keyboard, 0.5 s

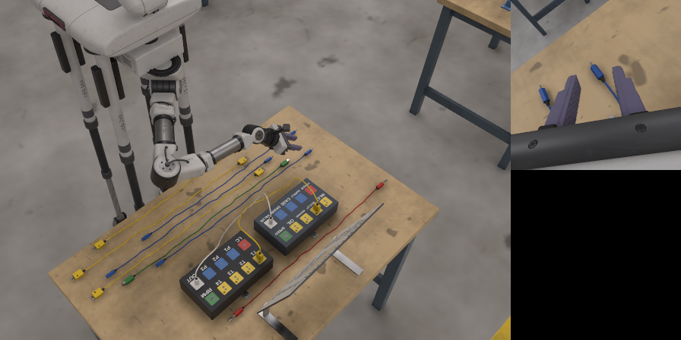R 177 1544 1413, 75 57 33, 34 10 -94, 39. Base. Camera 1649, 1 77 64, 100 -1 0

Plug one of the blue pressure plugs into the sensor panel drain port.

> d13 f40 w15 k4 q3 l2
